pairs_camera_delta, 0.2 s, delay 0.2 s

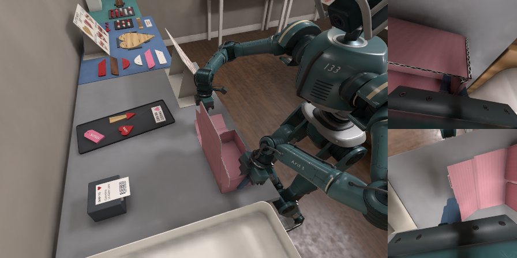R 56 -66 1050, 6 71 70, 27 66 -70, 0. L 168 205 814, -37 74 57, 28 67 -69, 8. Base. Camera 756, -5 -70 -71

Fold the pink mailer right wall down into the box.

R: position x=+12 y=+25 z=-33 rotation rx=-15.3 ry=+3.6 rz=-2.8 | L: position x=+0 y=-2 z=+2 rotation rx=+0.6 ry=+0.0 rz=+0.2 grip=-4 | base forward=+0 left=+0 turn_left=+0.0
